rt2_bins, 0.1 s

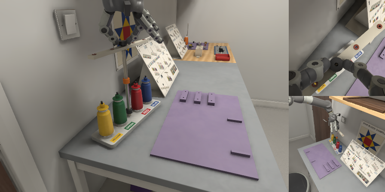R 794 -40 321, 30 -41 -86, -81 -59 0, 22, tips 0 -25 175, 30 122 159, 0 20 178, -30 120 161. Base. Camera 511 503 404, 33 -83 -44, -94 -35 -4

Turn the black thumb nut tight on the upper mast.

0 128 128 128 128 128 119 245 128 128 128 128 125 130 128 128 128 128 126 130 128 128 128
